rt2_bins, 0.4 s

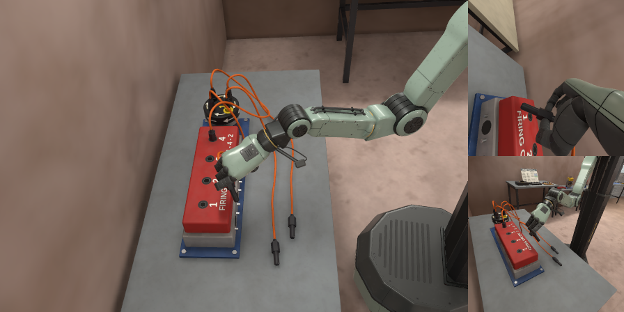R 709 371 1026, 55 -7 -83, 51 82 27, 6, tips 23 38 128, 26 72 130, 8 54 76, -14 52 67. Camera 407 1102 1969, 23 -64 -73, -97 -24 -9

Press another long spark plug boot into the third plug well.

0 152 99 142 97 91 164 255 128 128 128 128 128 128 128 128 128 128 128 128
